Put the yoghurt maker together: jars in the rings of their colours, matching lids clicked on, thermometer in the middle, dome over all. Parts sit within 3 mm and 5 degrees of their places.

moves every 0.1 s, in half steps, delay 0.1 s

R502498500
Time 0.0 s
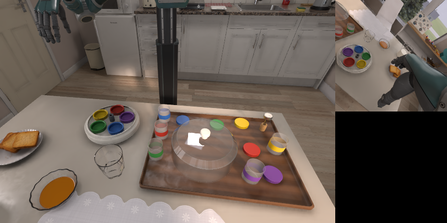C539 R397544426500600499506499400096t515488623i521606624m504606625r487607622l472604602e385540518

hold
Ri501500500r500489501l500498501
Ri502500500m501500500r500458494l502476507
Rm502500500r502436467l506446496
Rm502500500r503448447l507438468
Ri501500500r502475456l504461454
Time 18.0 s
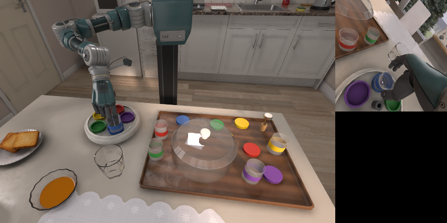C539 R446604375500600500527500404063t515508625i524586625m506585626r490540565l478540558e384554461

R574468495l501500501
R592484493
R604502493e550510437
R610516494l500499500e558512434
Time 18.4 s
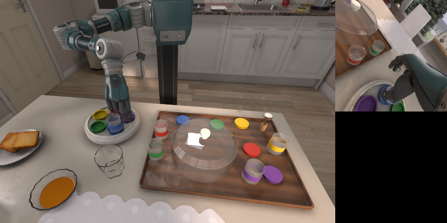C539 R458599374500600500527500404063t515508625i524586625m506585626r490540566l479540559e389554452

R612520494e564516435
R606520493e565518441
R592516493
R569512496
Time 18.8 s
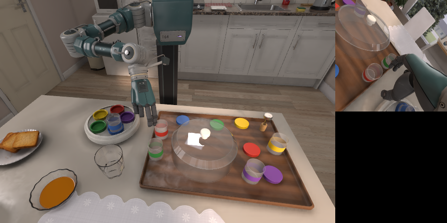C539 R482603372500600500527500404063t515508625i524586625m506585626r490540566l478539560e402557439

R547508499
R526504500
hold
hold
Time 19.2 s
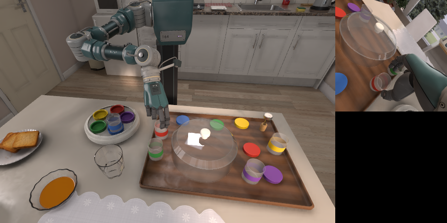C539 R490605371500600500527500404063t515508625i524586625m506585626r490540566l478539560e410559434

hold
hold
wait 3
R499510504
R499524504
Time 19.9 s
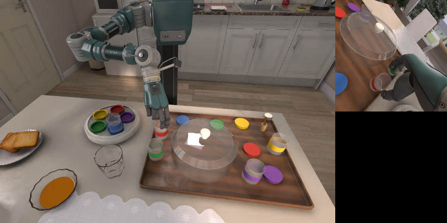C539 R490605371500600500527500404063t515508625i524586625m506585626r490540566l478539560e410559434

R499534506
R501534504t500502500i500497500m500497500
R502526502t500508500i500491500m500491500
R502518502t500511500i500487500m500488500
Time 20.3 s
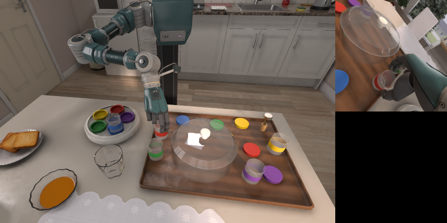C539 R490611372500600500527500404061t515509625i524584625m506584626r490540566l478539560e410562434

Rt500511500m500493500
Rt500499500i500495500
R502500502t500502500i499500500m500498499
Rt501507499i499498500m500496499r500500498l501501498
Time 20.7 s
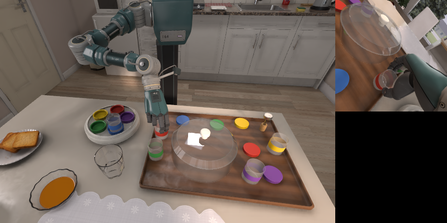C539 R490613372500600500527500404048t515513625i524576626m506577626r490540566l478539560e410563435

Rt501513498i499497499m500495498r500500497
Ri500496499l501501497
Rt501513498i500493499m500493498r500500497
Rr500500497l500500498
Rl500500498
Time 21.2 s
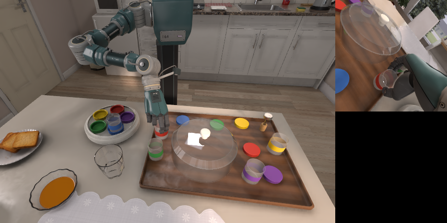C539 R490613372500600500527500404046t515516624i524576625m506576625r490540563l479540557e410563435

Rm500493499r500500497l500500498
R502498502
R502490502i499494499r500501497l500501498
R500478502
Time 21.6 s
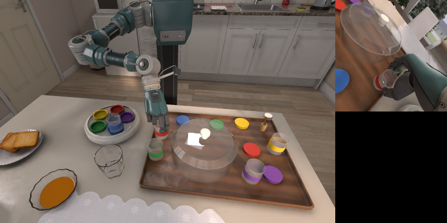C539 R490613372500600500527500404045t515515624i524575625m506576625r490540559l479540554e410563435

R497460504
R491448509500502500500r500501498l500501498e488474502
R475444521500504500500e474468512
R457448532500506500500
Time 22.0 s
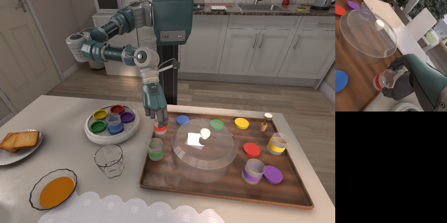C539 R489607372500600500526500404045t515515624i524575625m506576625r490541558l478541552e409560435

R437466543500510500500r499501499
R424482551500514500500
R415496558500514500500
R412498562500514500500
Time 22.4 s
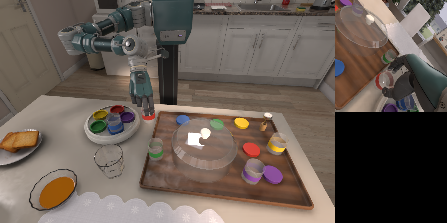C539 R475599381500600500519500402045t515515624i524575625m506576625r490542556l478542551e398556442

R410500562502514500500
R412500562502516500500
R412502562502514500500
R414504560500514500500
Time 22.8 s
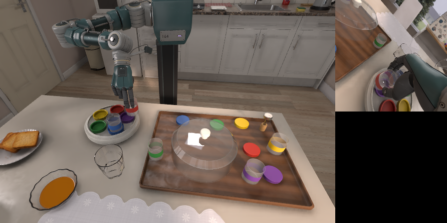C539 R457599393500600500509500400045t515515624i524575625m506576625r489542556l478542551e385554459

R424504551500512500500
R437506543500510502500
R457504530502508502500
R475504521
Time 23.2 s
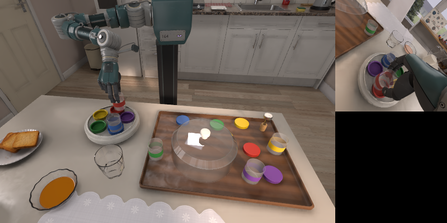C539 R442600403500600499501499400045t515515624i524575625m506576625r489542556l478542551e376550477

R490502511
R497502506500500500500
hold
hold
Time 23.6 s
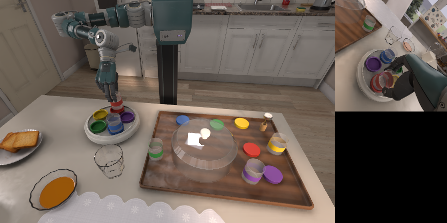C539 R440601405500600500499500400045t515515624i524575625m506576625r489542556l478542551e375548481

hold
R500504500
R498510500500500502500
R496516499
R498518500
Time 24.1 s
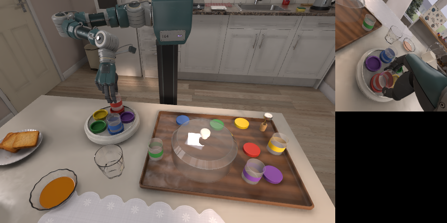C539 R439603405499600500499500400045t515515624i524575625m506576625r489542556l478542551e375549481

R500518500
R502516502t500509499i499495499m500495499
R502512502t500503500i500498500m500498500
R502508502t500499500i500501500m500501500
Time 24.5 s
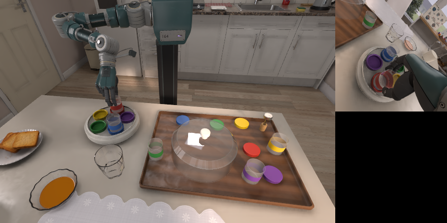C539 R439606404499600500499500400046t515515624i524575625m506576626r489542556l478542551e375549481

Rt500499500i500502500
Rt500499500i500502500m500502500
Rt500498500i500503500m500503500
Rt500495500i500506500m500507500r500499501l500499501
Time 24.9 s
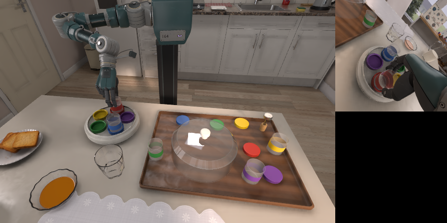C539 R439607404499600500499500400050t515513624i524577625m507578626r489542556l478542551e375550481

Rt500493500i500508500m500508500r501497503l500500503
Rt500496500r500498506l500499504
Rr500499505l501497504
R504488503l501498505
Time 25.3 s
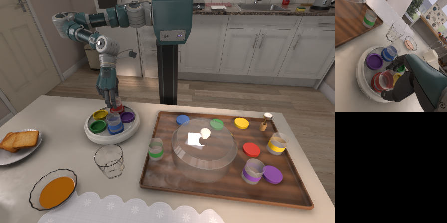C539 R439607404499600500499500400063t515507624i524585625m507586626r490540560l478541554e375550481

R502468502r500500502
R502452500r500500502
R500446500500500498500r500500502l500500502
R502458500r500500502
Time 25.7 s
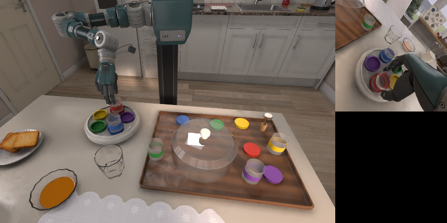C539 R439602404499600500499500400064t515507624i524586625m507586626r490540563l478539558e375549482

R502476502r500500502
hold
Rl501500500
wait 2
B500505499
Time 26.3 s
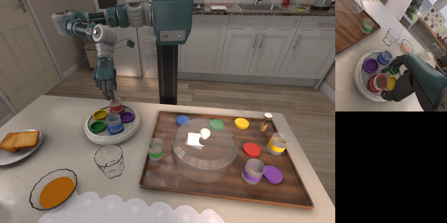C539 R439597404500600500500500400064t515507624i524586625m507586626r490540566l479539560e375548482

B501514496
B501526492
B502537489
B503547487
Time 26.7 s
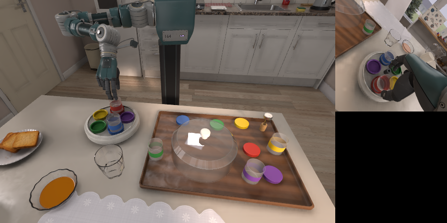C539 R443597405500600500498500400064t515507624i524586625m507586626r490540566l479539560e379548483

B504555484
B504561482
B504566480
B505571480
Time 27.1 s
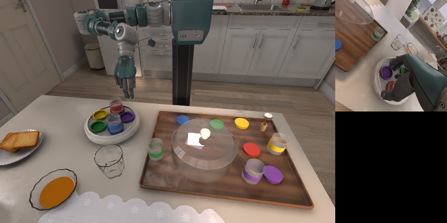C539 R461597408500600500494500400064t515507624i524586625m507586626r490540566l479539560e399548488

B505574479
B505575478
B505573478
B505571479
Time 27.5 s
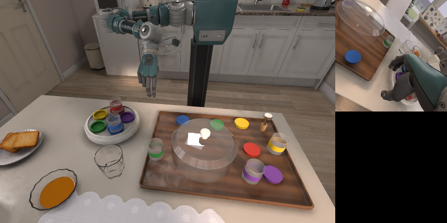C539 R484597409500600500488500401064t515507624i524586625m507586626r490540566l479539560e426548493

B504567481
B504561482
B503554484
B503545486
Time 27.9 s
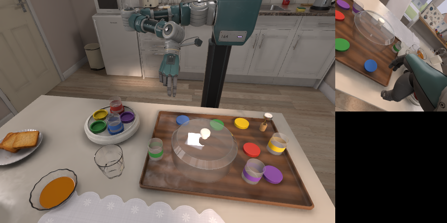C539 R502597410500600500483500401064t515507624i524586625m507586626r490540566l479539560e452548497

B502536489
B502526492
B501516496
hold
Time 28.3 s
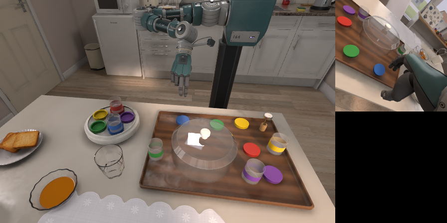C539 R514597410500600500480500402064t515507624i524586625m507586626r490540566l479539560e467547499

hold
hold
hold
hold
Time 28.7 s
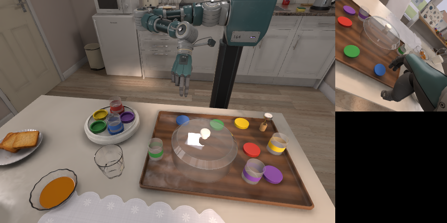C539 R514597410500600500479500402064t515507624i524586625m507586626r490540566l479539560e468547499

hold
hold
hold
R510500495
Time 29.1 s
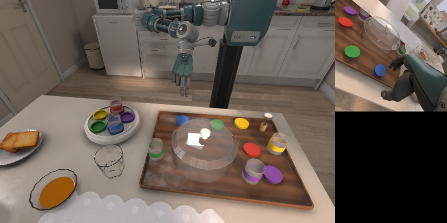C539 R515597410500600500480500402064t515507624i524586625m507586626r490540566l479539560e468548498

R521500489
R541502474
R556504461
R573506448
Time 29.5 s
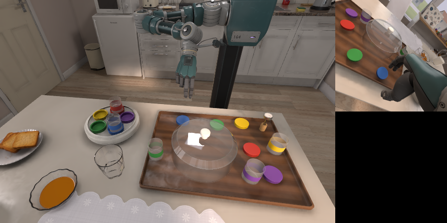C539 R520597406500600500480500402064t515507624i524586625m507586626r490540566l479539560e469549493

R585506441
R591508437
R593508437e552526387
R593508437e558520393
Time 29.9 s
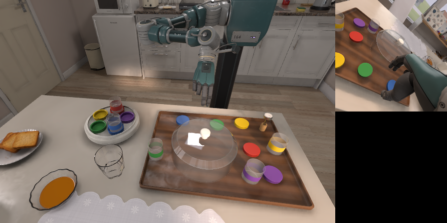C539 R536599394500600501480501402064t515507624i524586625m507586626r490540566l479539560e475556472

R593506437498502502500e563514398
R591508435
R591506435
R591508437
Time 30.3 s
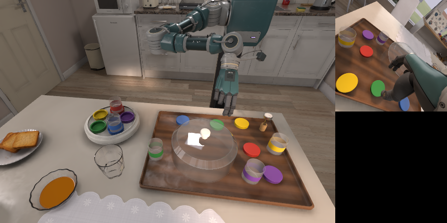C539 R554600381500600501478501402064t515507624i524586625m507586626r490540566l479539560e487560450

R593508437
R591508437498500500500
R591508437e587502439
R591506437e589498445
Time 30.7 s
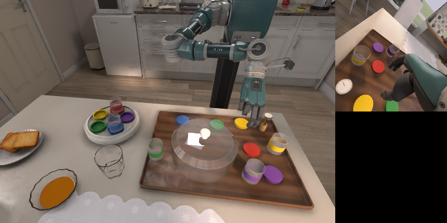C539 R570602369500600501479501402064t515507624i524586625m507586626r490540566l479539560e504563435

R589506437e591496451
R579506444498500500500
R566506454
R546502469
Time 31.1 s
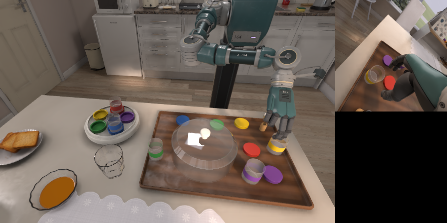C539 R589604355500600501478501402064t515507624i524586625m507586626r490540566l479539560e522562425

R531500480
hold
R506500498
hold
